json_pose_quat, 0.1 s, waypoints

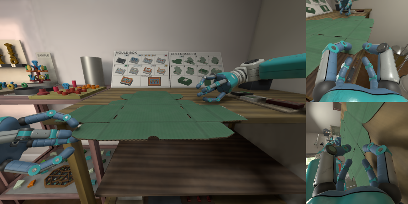R 561 -192 43, -12 92 -38, -48 -39 -78, 38, tips 0 -26 123, 25 0 123, 0 25 123, -25 0 123. L 342 164 0, 32 -94 -11, -68 -31 67, 35, tips 0 25 123, 24 0 123, 0 -24 123, -25 0 123. Base. Head 0 17. Camera 171 0 125, 96 0 -30, 0 -100 0
{"right": {"position": [0.561, -0.192, 0.043], "rotation": [0.524, -0.812, 0.176, 0.189], "gripper": 0.038, "thumb": [0.000, -0.026, 0.123], "index": [0.025, 0.000, 0.123], "middle": [0.000, 0.025, 0.123], "ring": [-0.025, 0.000, 0.123]}, "left": {"position": [0.342, 0.164, 0.000], "rotation": [0.557, 0.722, -0.186, 0.365], "gripper": 0.035, "thumb": [0.000, 0.025, 0.123], "index": [0.024, 0.000, 0.123], "middle": [0.000, -0.024, 0.123], "ring": [-0.025, 0.000, 0.123]}, "base": [0.000, 0.000, 0.000], "head": [-0.001, 0.300]}

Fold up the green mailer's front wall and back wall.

{"right": {"position": [0.560, -0.193, 0.043], "rotation": [0.522, -0.814, 0.176, 0.186], "thumb": [0.000, -0.025, 0.123], "index": [0.026, 0.000, 0.124], "middle": [0.000, 0.026, 0.124], "ring": [-0.026, 0.000, 0.124]}, "left": {"position": [0.346, 0.141, 0.000], "rotation": [0.563, 0.718, -0.183, 0.366], "gripper": 0.036}, "base": [0.000, 0.000, 0.001], "head": [-0.008, 0.303]}
